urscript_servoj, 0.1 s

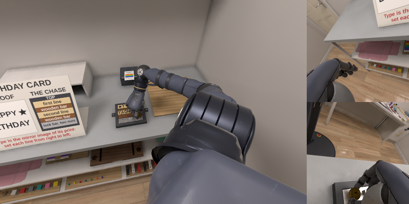R joints 1 57 -2 86 94 -92 -97, 379 -425 45, 0 0 -100, -8 100 0, 10, tips 15 28 124, 15 63 125, 7 45 62, -10 42 56, -22 42 51. L joints 57 46 -70 95 38 -62 54, 611 227 99, 0 0 -100, -100 0 0, 96, tips 15 12 123, 21 -106 124, 4 -106 125, -13 -107 122, -28 -104 102. Torso joints 794. Base. Head -60 48. Camera 89 -69 654, 33 -58 -75, -87 -50 0
servoj([0.0234, 0.9957, -0.0416, 1.5058, 1.6401, -1.6035, -1.6843]) # right
rq_move(227) # right
set_thumb([0.015, 0.028, 0.124]) # right
set_index([0.015, 0.063, 0.125]) # right
set_middle([0.007, 0.045, 0.062]) # right
set_ring([-0.010, 0.042, 0.056]) # right
set_little([-0.022, 0.042, 0.051]) # right
servoj([0.9967, 0.8069, -1.2291, 1.6596, 0.6717, -1.0891, 0.9363]) # left
rq_move(0) # left
set_thumb([0.015, 0.012, 0.123]) # left
set_index([0.021, -0.106, 0.124]) # left
set_middle([0.004, -0.106, 0.125]) # left
set_ring([-0.013, -0.107, 0.122]) # left
set_little([-0.028, -0.104, 0.102]) # left
set_torso([0.794])
set_base([0.000, 0.000, 0.0000])
set_head([-1.0527, 0.8422])

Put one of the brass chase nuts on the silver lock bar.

servoj([-0.0298, 0.9899, 0.0014, 1.5214, 1.6388, -1.5442, -1.6212]) # right
rq_move(255) # right
set_thumb([0.016, 0.041, 0.121]) # right
set_index([0.017, 0.053, 0.122]) # right
set_ring([-0.011, 0.043, 0.056]) # right
set_little([-0.022, 0.042, 0.050]) # right
set_base([0.000, 0.000, -0.0001])
set_head([-1.0515, 0.8423])
